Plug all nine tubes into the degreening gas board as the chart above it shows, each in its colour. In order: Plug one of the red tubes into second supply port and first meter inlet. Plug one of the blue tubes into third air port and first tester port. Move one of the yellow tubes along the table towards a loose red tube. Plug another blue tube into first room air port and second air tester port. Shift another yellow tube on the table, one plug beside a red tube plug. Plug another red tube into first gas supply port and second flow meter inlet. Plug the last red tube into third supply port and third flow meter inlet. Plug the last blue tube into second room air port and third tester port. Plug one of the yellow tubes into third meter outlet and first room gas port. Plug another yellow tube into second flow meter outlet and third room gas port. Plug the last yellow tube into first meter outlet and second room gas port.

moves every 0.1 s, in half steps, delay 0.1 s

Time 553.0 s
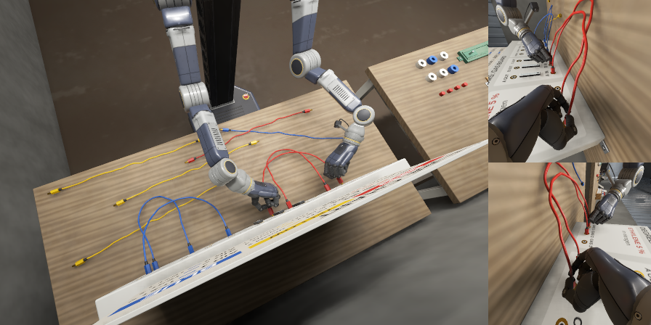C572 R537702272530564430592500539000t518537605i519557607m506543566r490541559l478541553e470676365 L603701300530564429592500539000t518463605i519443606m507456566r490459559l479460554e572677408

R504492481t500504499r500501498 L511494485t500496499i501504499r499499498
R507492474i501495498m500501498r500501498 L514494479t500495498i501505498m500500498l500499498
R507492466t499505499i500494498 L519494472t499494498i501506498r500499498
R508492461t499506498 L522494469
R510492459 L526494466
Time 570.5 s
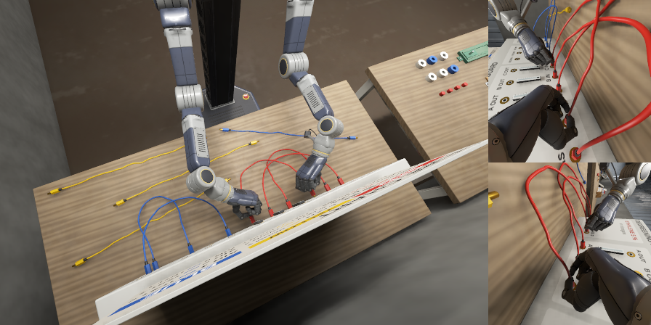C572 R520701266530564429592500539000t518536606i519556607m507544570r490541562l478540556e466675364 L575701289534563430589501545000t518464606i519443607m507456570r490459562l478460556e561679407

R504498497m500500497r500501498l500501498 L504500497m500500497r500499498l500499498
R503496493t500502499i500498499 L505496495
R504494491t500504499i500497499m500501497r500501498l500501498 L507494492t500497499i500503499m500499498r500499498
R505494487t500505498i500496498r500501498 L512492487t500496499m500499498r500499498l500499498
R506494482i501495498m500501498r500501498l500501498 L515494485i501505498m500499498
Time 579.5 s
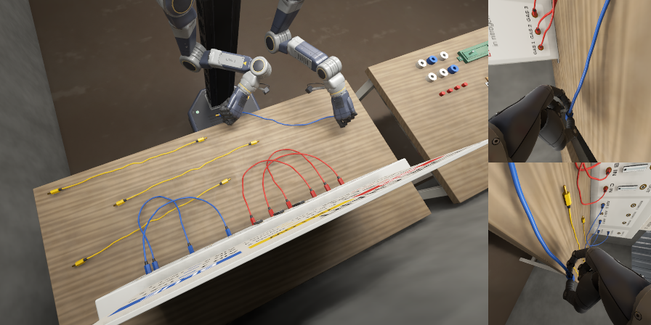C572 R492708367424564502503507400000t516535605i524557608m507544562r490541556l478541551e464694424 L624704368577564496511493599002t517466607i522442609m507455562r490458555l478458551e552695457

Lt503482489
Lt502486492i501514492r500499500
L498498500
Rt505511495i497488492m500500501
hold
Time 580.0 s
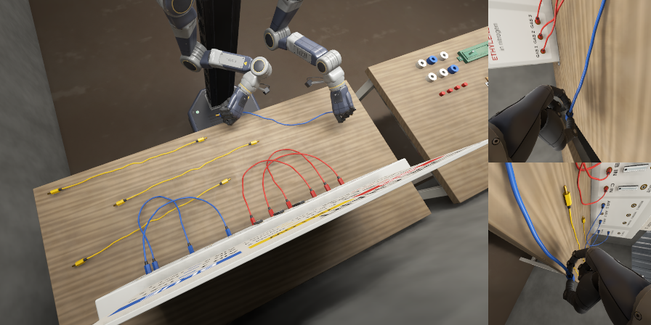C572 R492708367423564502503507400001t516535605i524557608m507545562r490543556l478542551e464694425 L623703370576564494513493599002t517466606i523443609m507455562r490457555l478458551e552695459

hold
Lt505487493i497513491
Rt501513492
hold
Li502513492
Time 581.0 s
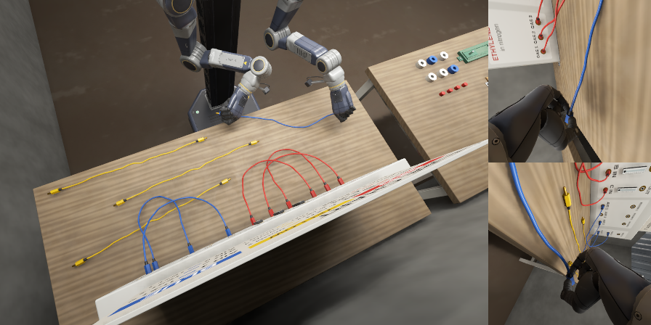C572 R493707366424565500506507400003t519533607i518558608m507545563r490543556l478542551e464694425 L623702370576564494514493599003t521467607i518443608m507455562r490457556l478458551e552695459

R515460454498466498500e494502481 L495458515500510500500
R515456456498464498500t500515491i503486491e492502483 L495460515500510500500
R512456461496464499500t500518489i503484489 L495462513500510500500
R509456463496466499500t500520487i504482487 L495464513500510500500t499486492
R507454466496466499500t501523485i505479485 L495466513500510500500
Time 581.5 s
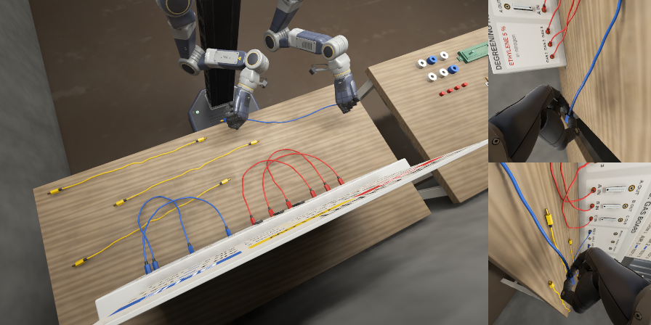C572 R497696353428565475536504407003t519534607i518558608m507545563r490543556l478542551e463695420 L622692374575564487523493597003t521467607i518443608m507455562r490457556l478458551e552695456

R508454468496464499500t502525483i504477483 L496468511500510500500
R506454468498464498500t503527480i505475480 L496468511500510500500
R506456468498466498500i506475480 L496470511500510500500
R504460471498470498500 L496474511500510500500
R504468479498476498500 L496478509500508500500
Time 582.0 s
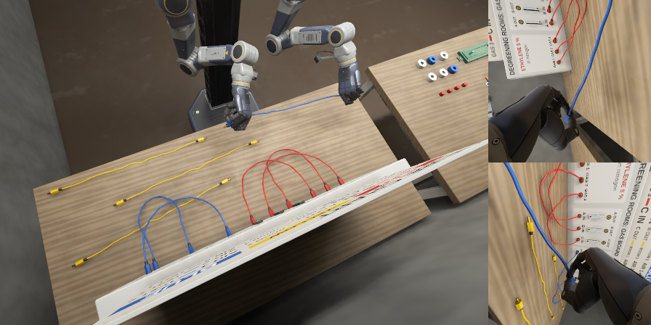C572 R500684342441565452565502424003t518534607i519558608m507545563r490543556l478542551e462695420 L621683376574564479533493594003t520467607i518443608m507455562r490457556l478458551e553695451

R503476485498482498500 L497484507
R501488494t502525481i505476481r500500499 L498490502500502500500
Rt502522485i505479485m500500499r500501499l500500499 L498496502
Rt501518488i504483488m500501498r500501498l500501498 L498500502
Rt500513492i503487492m500500498
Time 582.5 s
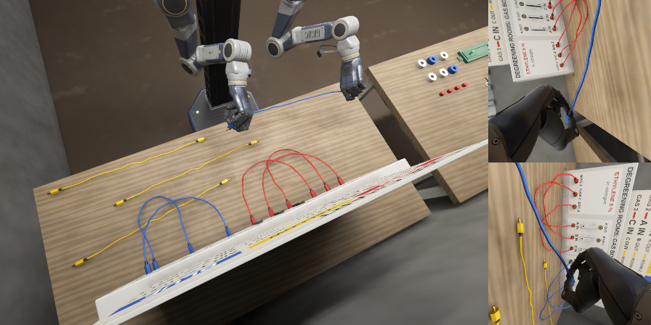C572 R501679338449565443574500433003t518534607i519558608m507545563r490543556l478542551e464695420 L621680377573564476537493593003t520467607i518443608m507455562r490457556l478458551e554695448

Rm500500499l501500500
Rm500499501r500500501 B500498500
B500492500
B500482500
B500471500
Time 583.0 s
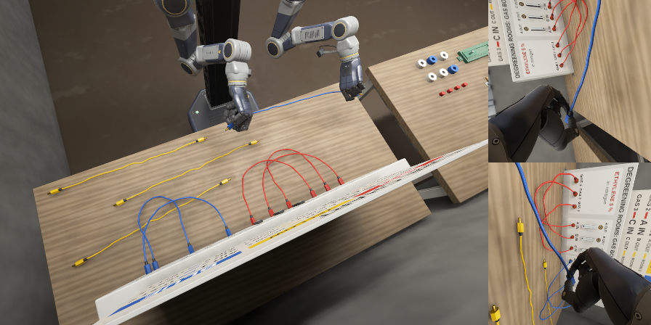C572 R501679338449564443574500433003t517534607i518558608m507545562r490544555l478542550e463695419 L620680377573564476537493593003t520467607i518443608m507455562r490457556l478458551e552695448

B500462500
B500454500
Lt498486492 B500447500
B500441500
B500437500
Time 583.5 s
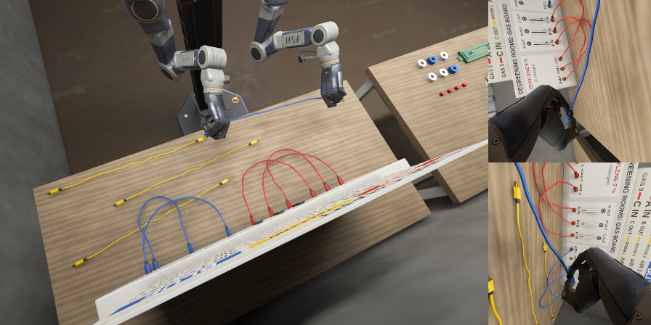C572 R480679329449565443574500433003t517534607i518558608m507545562r490544555l478542550e442695411 L599680368573564476537493593003t520467607i518443608m507455562r490457556l478458551e532695440

B500435500
B500435501
B500436501
B500439500
B500443500
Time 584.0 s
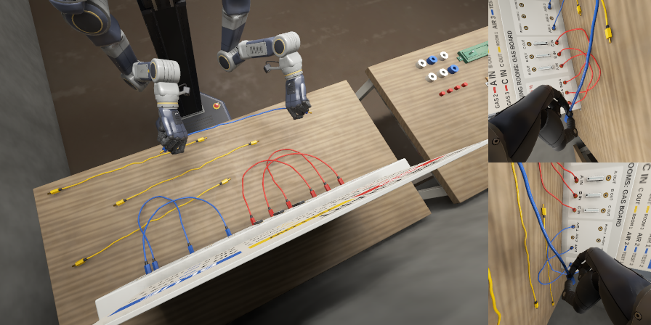C572 R446679315449565443575500433003t517534607i518558608m507545562r490544555l478542550e409695397 L566680355573564476536493593003t518466607i518442609m507455562r490457556l478458551e499695426

R500498502 B500449500
B499456500
Rt500513492l500499501 B499465500
B500475500
B501485500
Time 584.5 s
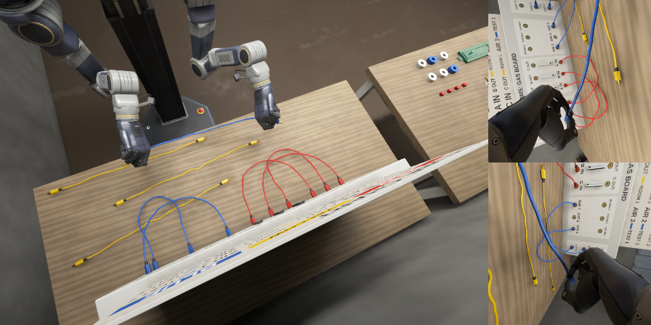C572 R421679305449565443575500433003t517534607i518558608m507545562r490544555l478542550e384695387 L540680345573564476536493593003t517466607i518442609m507455562r490457556l478458551e474695416

hold
hold
hold
hold
hold
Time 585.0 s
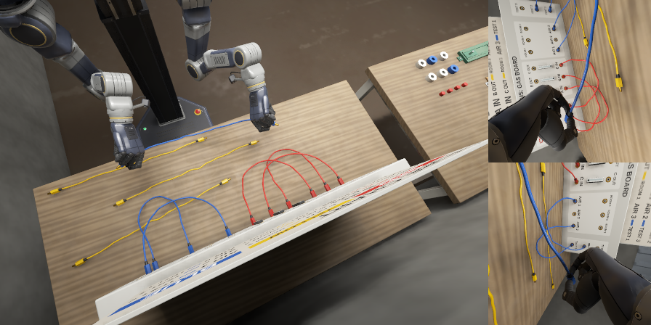C572 R419679304449565443575500433003t516534606i518558608m507545562r490544556l478541551e381695385 L538680343573564476536493593003t517466607i518442609m507455562r490457556l478458551e471695414

hold
hold
hold
R500494502 L498494500
R502472498500494500500 L491474494500504500500
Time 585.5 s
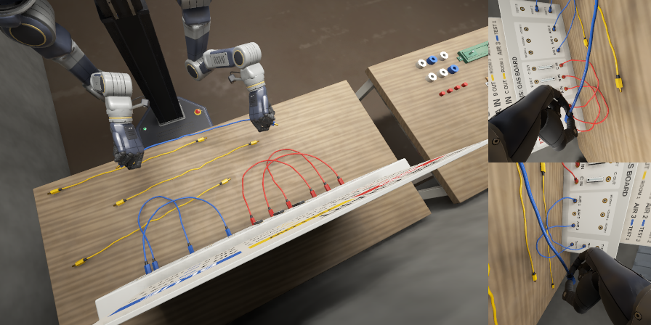C572 R418679304449565443574500433003t516534606i518558608m507545562r490544556l478541551e381695385 L538680343573564476536493593003t517466607i518442609m507455562r490457556l478458551e470695414

R504450489500486500500 L480458482500510500500
R504456471500476500500 L462474457498516500500
R504470452500468500500 L445498434498522502500
R502478442500464500500t501514492i503485489 L435510424498526502500
R502480440500462498500t502517490i504483487 L434512422498528500500
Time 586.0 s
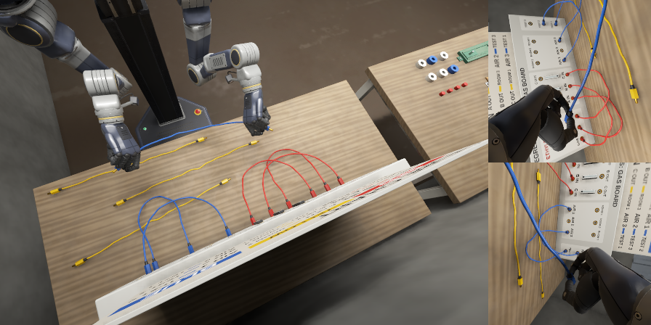C572 R420670297459565436585501447003t516534606i518558608m507545562r490544556l478541551e395692385 L530675334569565467547494588003t517466607i518442609m507455562r490457556l478458551e472694407

R504480442498462498500t502519488i504480485 L436514421498526500500
R506480441498462500500t503522486i504478483 L436516419496526503500i503514491
R508480441498464500500t503524484i505476481e559462430 L434516420496526503500t502483491i504516489
R512480440500464500500t505526482i506475478 L434518420498526502500t501485491i503515490
R514480442500466500500 L434520420498524502500t502482489i504517488
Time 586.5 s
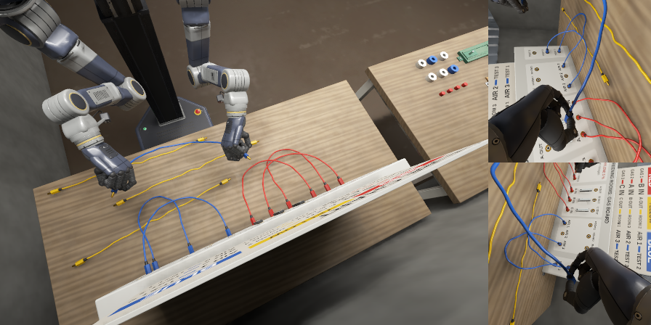C572 R423664279484565425598500479002t514534606i519558608m507545562r490544556l478541551e412685370 L511679310558565450568496574003t517467607i518442609m507455562r490457556l478458551e472693402

R515480444498468498500t507524485i505476480 L436520419498522500500t502479487i504520486
R517480443498470498500 L436522419496522501500t503477485i505522483
R517480443500470500500e513454428 L436522421496522501500t503475483i505524481e492486461
R519482445500472500500e510452430 L438522421498520502500t504472480i506525478
R521484444500472500500t508522487i505478482e500454434 L440524419498520502500
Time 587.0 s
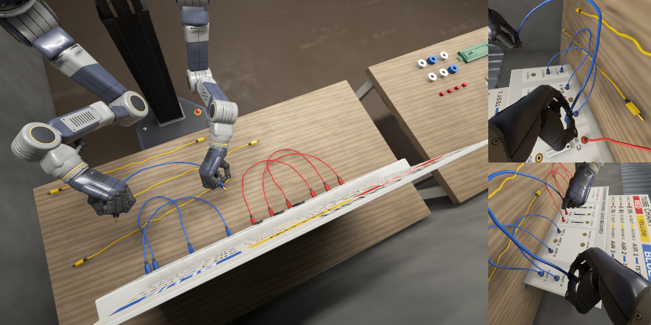C572 R428659263508565424599500510000t512536604i519557607m507545562r490544556l478541551e418673349 L493686287545565438582498557003t517466607i519442609m507455562r490457556l478458551e471690392

R524492438500472500500t507518490i504481486m500500499r499500499l500501499e491456437 L449528415498520500500
R527502433500476498500t507515492i503483488e486458442 L463534414498518500500
R532516430500480498500t507512494i503486490e485462450 L482542416496514503500
R535526433498484500500t507515492i504483488m500500501 L502544424496510503500
R530528447498490500500t506518490i504481486l501500501 L514536442498508500500
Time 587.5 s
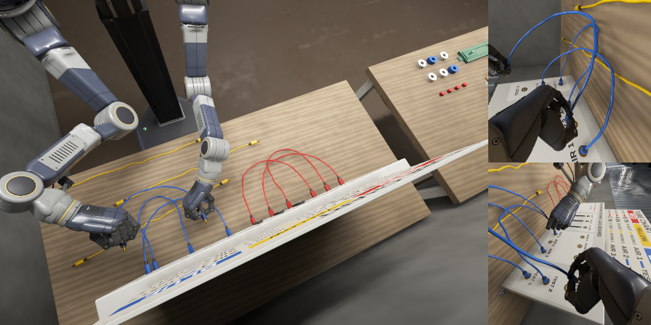C572 R436659244526565428594500534000t513536605i519557607m507545561r489544555l477542550e416661332 L480695262533565431590499543003t518466607i518442609m507455562r490457556l478458551e471682377

R521522465t505521487i505479483r500500501 L516524460
R513510485500498500500t506523485i506477481 L508512482
R504502499t506523486 Lt503474481i506525480
Rt505519490i504480485m500500499r500500499l500500499 Lt503476484i506523483
Rt505515493i504484489m500501498r500501498 Lt502480487i504519486m500500499r500499499l500499499
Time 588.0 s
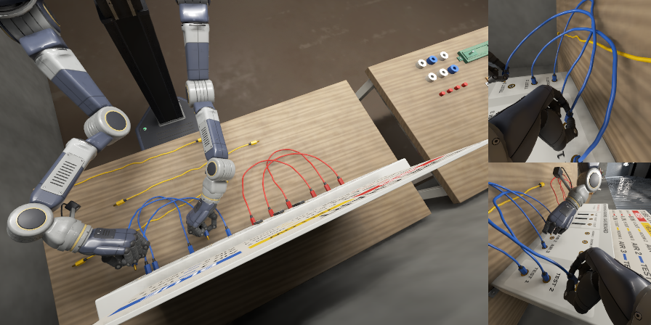C572 R441664235530565430592500539000t515536605i519557607m507545562r489544556l478542551e413657327 L482701252530564430592500539003t518466607i518442609m507455562r490457556l478458551e474676370

Rt504510496i502487492 Lt501484491i503516490
Ri502488492m500501500 Lt501487492i503514491r500500499
Rm500499501r500499500
hold
Lm500500501r500500501l501501501
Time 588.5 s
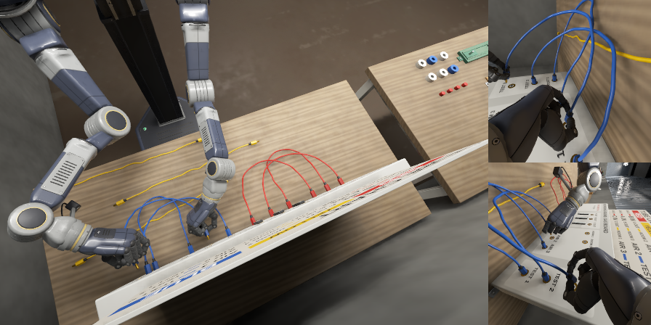C572 R441664235530565430592500539001t515535606i523556607m507546561r490544554l477542550e413657327 L483702252530564430592500539003t518466607i519442609m507455561r490456555l478457550e474676370

hold
R501498504
Rt504511495m500500501r500500501l501499501
hold
hold
R501498494507500503500 L504498497
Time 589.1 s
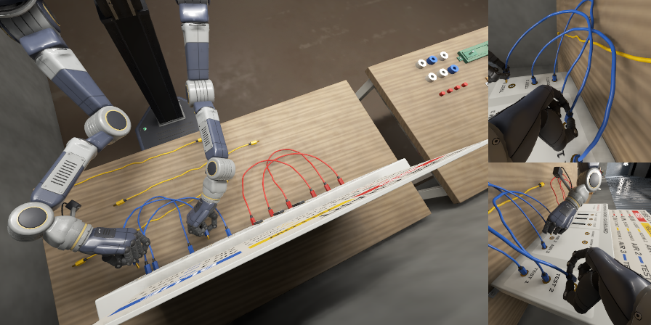C572 R442664235530565430592500539001t515535606i524556607m507545563r490543556l478541551e413657327 L483701252530564430592500539003t518467607i519442609m507455562r490457556l478458551e474676370

R501498485516500507500t505512494 L507500492
R500500482518500508500 L506500491
R501500484516500507500 L505498493
R500498490509500504500 L504498497
L502498500
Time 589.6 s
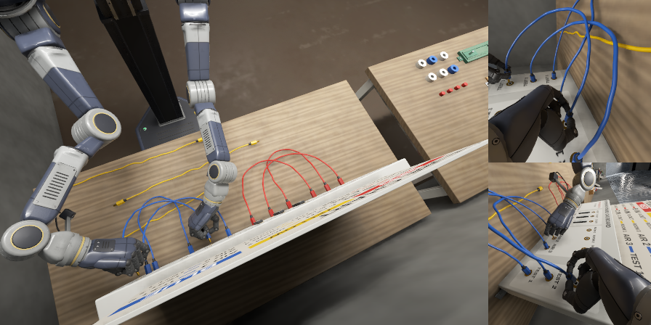C572 R442665231526575439592500539001t516535606i524556607m507545563r490543556l478541551e410650321 L484702250530564430592500539003t518467607i519442609m507455562r490457556l478458551e475675368

hold
hold
hold
R500498502 L500498502500502500500
Rt505512494
hold
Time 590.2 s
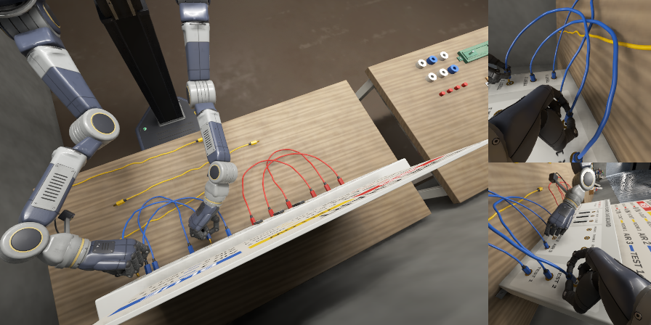C572 R442665231526575439592500539001t516535606i524556607m507545563r490543556l478541551e410649320 L484702250530564429592500539003t518467607i519442609m507455562r490457556l478458551e475674368

hold
hold
hold
L501498504
hold
hold
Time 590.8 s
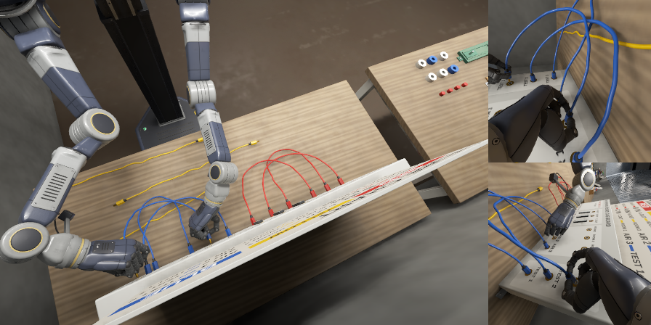C572 R442665231526575439592500539001t518535606i524556607m507545563r490543556l478541551e410648320 L484702250530564429592500539003t518467607i519442609m507455562r490457556l478458551e475674368

Rt505512494i498488492
hold
R503500505500508500500
R510500508502524500500t502513494i502490494 L497498505
R512500510500526500500
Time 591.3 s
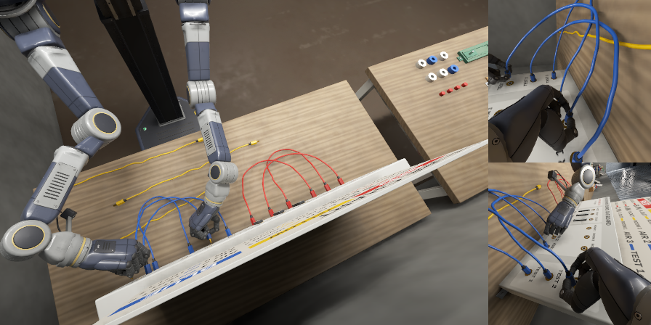C572 R442665231523575438594500534002t522534606i519557607m507545563r490543556l478541551e410649321 L484702250530564429592500539003t518467607i519442609m507455562r490457556l478458551e475674368

L498498502
R500498502 L500498500
hold
Rt499512494i502489494
hold
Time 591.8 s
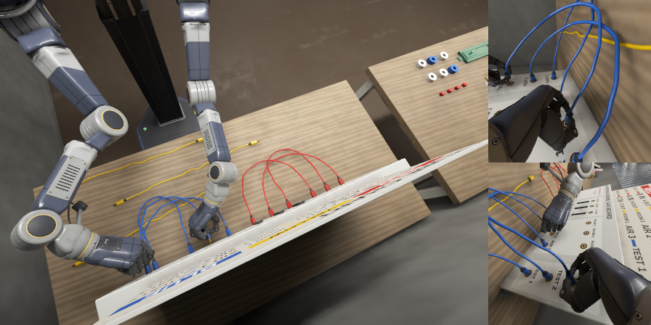C572 R443665231517575436597500526002t522534606i519557607m507545563r490543556l478541551e413652324 L484702250530564429592500539003t518467607i519442609m507455562r490457556l478458551e475674368

hold
hold
hold
hold
R513502503 L500498502
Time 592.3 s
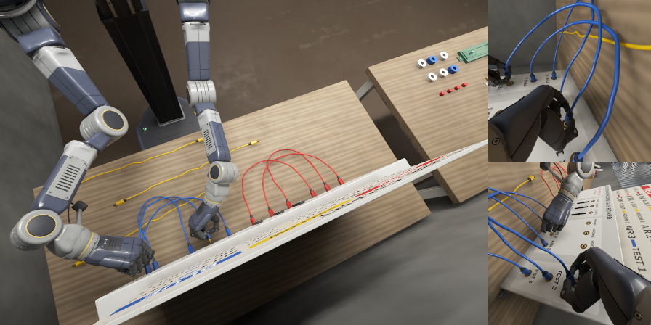C572 R443665231517575436597500526002t521534606i518557607m507545563r490543556l478541551e413652324 L484702250530564429592500539003t518467607i519442609m507455562r490457556l478458551e475674368

R524504505 L500498500
R519502502t499512494i502488493 L502496498
R507500496 L503496495
R501498496 L503498495
R501498496t500513493i502487492 L502500498
